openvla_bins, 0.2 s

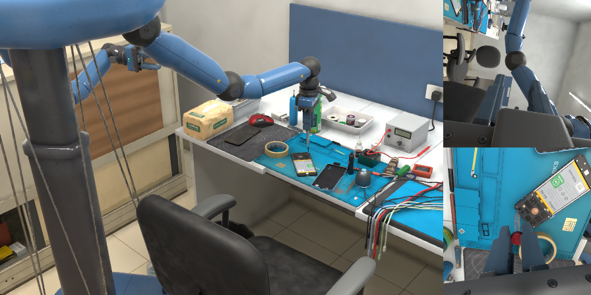R 315 -82 1962, 5 87 49, -43 46 -78, 16. L -242 -317 1980, 85 22 -47, -4 -87 -49, 35. Base. Camera 1774, -4 -87 -49

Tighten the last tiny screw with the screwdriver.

128 128 129 132 199 167 1 128 128 128 128 128 128 94 128 128 128
